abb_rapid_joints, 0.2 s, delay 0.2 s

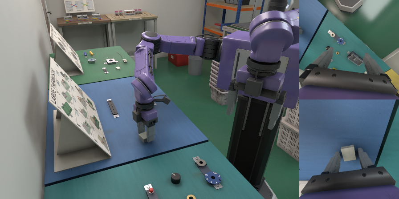R joints 103 49 69 92 -53 -94 86, 546 -254 873, 0 0 -100, 29 96 0, 56. L joints 147 8 36 75 5 -97 62, 540 101 1098, 0 0 -100, 0 100 0, 94. Torso joints 688. Camera 1083 216 1426, -67 -56 -49, -63 77 -2
T_ROB_R: MoveAbsJ [103.3,49.2,69.0,92.2,-53.1,-94.3,86.1], vmax, fine, tool0;
T_ROB_R: g_MoveTo 55.6;
T_ROB_L: MoveAbsJ [146.7,7.7,35.6,75.0,5.1,-97.3,61.6], vmax, fine, tool0;
T_ROB_L: g_MoveTo 94.0;
Set_torso [687.7];

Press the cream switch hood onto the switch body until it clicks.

T_ROB_R: MoveAbsJ [102.9,49.1,69.0,92.2,-53.6,-93.8,85.9], vmax, fine, tool0;
T_ROB_R: g_MoveTo 15.6;
T_ROB_L: MoveAbsJ [146.7,7.6,35.6,74.9,5.1,-97.4,61.6], vmax, fine, tool0;
